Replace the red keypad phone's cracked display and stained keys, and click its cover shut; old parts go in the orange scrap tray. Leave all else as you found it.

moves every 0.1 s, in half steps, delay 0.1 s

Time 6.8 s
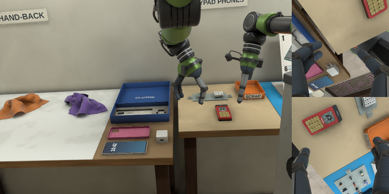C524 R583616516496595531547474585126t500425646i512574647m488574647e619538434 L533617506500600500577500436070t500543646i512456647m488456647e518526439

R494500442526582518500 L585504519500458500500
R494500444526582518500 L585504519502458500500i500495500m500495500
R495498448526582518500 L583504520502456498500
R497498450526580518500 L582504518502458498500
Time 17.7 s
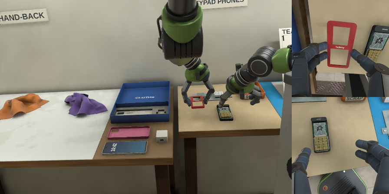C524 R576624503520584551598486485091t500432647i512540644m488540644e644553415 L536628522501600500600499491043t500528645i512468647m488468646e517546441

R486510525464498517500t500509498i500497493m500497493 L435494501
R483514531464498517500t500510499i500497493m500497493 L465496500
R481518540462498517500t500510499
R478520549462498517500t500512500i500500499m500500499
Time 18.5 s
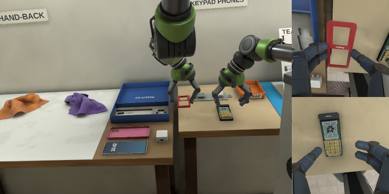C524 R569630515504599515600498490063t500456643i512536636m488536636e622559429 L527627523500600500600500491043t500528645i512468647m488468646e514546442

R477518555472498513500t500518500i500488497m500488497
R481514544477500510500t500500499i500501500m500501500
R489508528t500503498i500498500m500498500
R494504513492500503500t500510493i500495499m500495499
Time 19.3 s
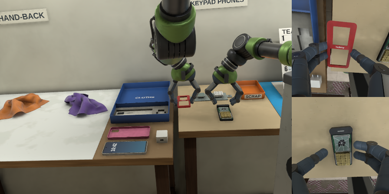C524 R566634524497600500600503491054t500464636i512535636m488535636e616560443 L527627523500600500600500491043t500528645i512468647m488468646e514546442

Rt500499499
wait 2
R500498498 L499498496
hold
Lt500466485i500533488
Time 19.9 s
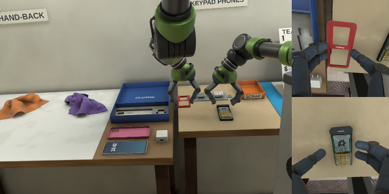C524 R566634524497600500600503491056t500463635i512536636m488536636e616560443 L527627523500600500600500491043t500528645i512468647m488468646e514546442

hold
hold
R504512497t500505495i500495495m500495495
R508524499500502500500
R510534498t500505495
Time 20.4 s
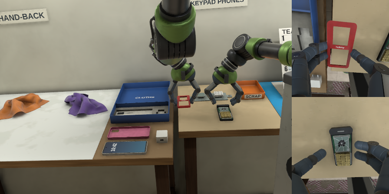C524 R566635524497600500600503491048t500466632i512532632m488532632e616560443 L527627523500600500600500491043t500528645i512468647m488468646e514546441

R508536499t500504498i500497498m500497498
R504532497t500504499i500497499m500497499
R502524498t500505500i500495500m500495500
Rt500505500i500495500m500495500
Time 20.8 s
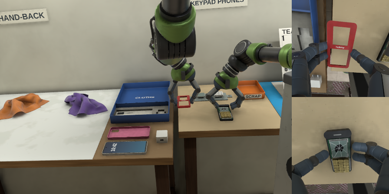C524 R567640524497600500599503490041t500470630i512529631m488529631e616560444 L527627523500600500600500491043t500528645i512468647m488468646e514546441

Rt500505500i500495500m500495500
Rt500505500i500495500m500495500
Rt500505500i500495500m500495500
Rt500505500i500495500m500495500
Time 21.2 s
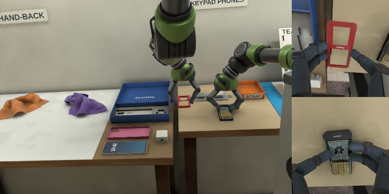C524 R567641524497600500599503490030t500476630i512523631m488523631e615560444 L527627523500600500600500491043t500528645i512468647m488468646e514546441

Rt500505500i500495500m500495500
Rt500505500i500495500m500495500
Rt500501500i500499500m500499500
Rt500503498i500498499m500498499 L500498498
R500496498t500505497i500497498m500497498
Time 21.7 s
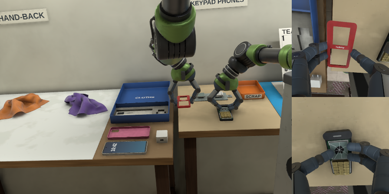C524 R567641524497600500599503490023t500480630i512520631m488520631e615560444 L527627523500600500600500491043t500528645i512468647m488468646e514546441

R500488498
R500466500i500496498m500496498
R505446505502500500500
R523438528508500499500
R542444555514500500500
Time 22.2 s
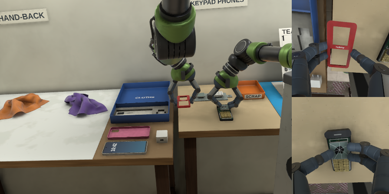C524 R567637524497600500599503490023t500480630i512520631m488520631e616560443 L527627523500600500600500491043t500528645i512468647m488468646e514546441

R564462584520500498500
R577480602524498498500
R585492611526498497500
R587498612526498495500
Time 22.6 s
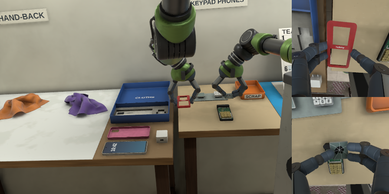C524 R575630535497600509599504490023t500480630i512520631m488520631e616559446 L527627523500600500600500491043t500528645i512468647m488468646e514546441

R587498614528498495500
R587498614528498497500
R587500614528498497500
R585500611528500497500
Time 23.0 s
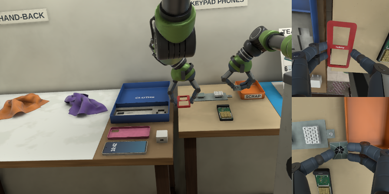C524 R590630556498597525600504493023t500480630i512520631m488520631e616558458 L527627523500600500600500491043t500528645i512468647m488468646e514546441

R574498596524500496500
R558498575518500497500
R537498546512500498500
hold
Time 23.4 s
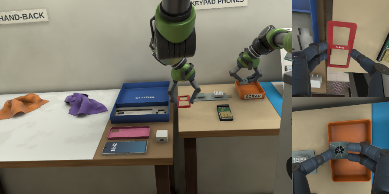C524 R600631570499594535600503493023t500480630i512520631m488520631e618556465 L527627523500600500600500491043t500528645i512468647m488468646e514546441

R507498507
hold
hold
hold
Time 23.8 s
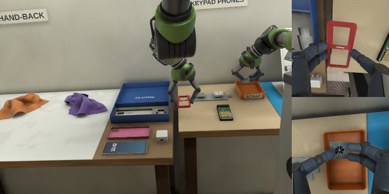C524 R603631573500593538600503493023t500480630i512520631m488520631e618555467 L527627523500600500600500491043t500528645i512468647m488468646e514546441

R501510496
R503522495500502500500
R503530495
R503534495
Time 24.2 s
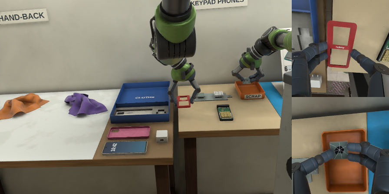C524 R603633573500593537600503493023t500480630i512520631m488520631e618555468 L527627523500600500600500491043t500528645i512468647m488468646e514546441

R501528496
R501522496
R499512496
hold
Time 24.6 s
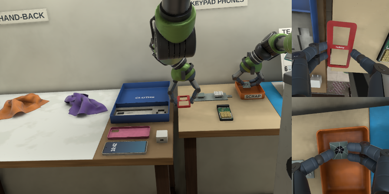C524 R603637573500593537600503492023t500480630i512520631m488520631e618555469 L527627523500600500600500491043t500528645i512468647m488468646e514546441

hold
hold
R500488498t500504498i500497499m500497499
R498476498t500501500i500499500m500499500
R489456496498500500500t500499500i500501500m500501500
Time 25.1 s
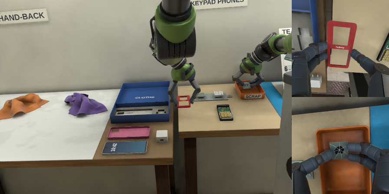C524 R603638573500593537600503492023t500480630i512520631m488520631e618555469 L527627523500600500600500491043t500528645i512468647m488468646e514546441

R472446491494502501500t500497500i500502500m500502500
R434454485488500500500t500496500i500504500m500504500
R397470480480500502500t500490500i500510500m500510500
R368484475474500503500t500485505i500515505m500515505
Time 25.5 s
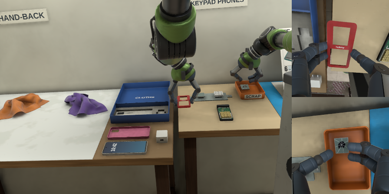C524 R600631572500594535600503492027t500477630i512522631m488522631e618555467 L527627523500600500600500491043t500528645i512468647m488468646e514546441

R355492473472500503500m500512505
R353496471470500503500
R351496472472500503500
R355500471470500503500m500501500
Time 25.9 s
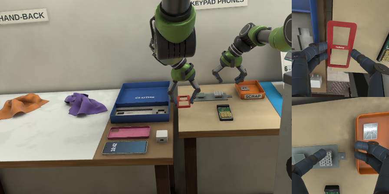C524 R579630568499598522600503491055t500463635i512535636m488535636e612554472 L527627523500600500600500491043t500528645i512468647m488468646e514546441

R361504472472500503500
R384512476474500503500
R411518481480500504500
R445516487486500502500
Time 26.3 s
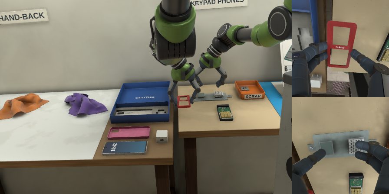C524 R556631563498600505600503491056t500463635i512536636m488536636e602548482 L527627523500600500600500491043t500528645i512468647m488468646e515546441

hold
hold
Lt500466486i500533487m500533488
R499498496
